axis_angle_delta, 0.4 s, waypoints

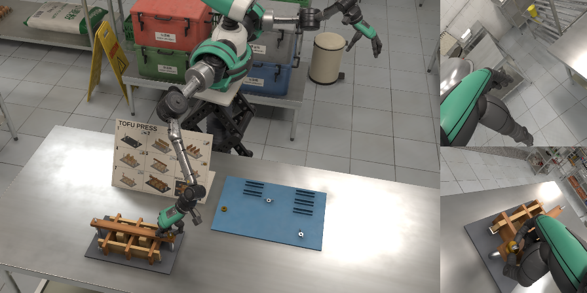R 85 -809 900, 0 1 -100, -80 -61 0, 10, tips 18 30 106, 18 63 108, 6 45 65, -10 42 58, -21 41 52. L 574 91 1275, 0 0 -100, -100 0 0, 96, tips 15 12 123, 21 -106 124, 4 -106 125, -13 -107 122, -28 -104 102. Base. Camera 612 -1699 2330, -25 68 -69, 93 36 1

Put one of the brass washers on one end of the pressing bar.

right position: 0.0 0.0 -0.3; gripper: 0.7; thumb: -0.1 0.1 -0.1; index: 0.1 -0.2 -0.1; middle: 0.0 0.0 0.0; ring: 0.0 0.0 0.0; little: 0.0 0.0 0.0
left position: 0.0 0.0 0.0
base: 0.0 0.0 0.0
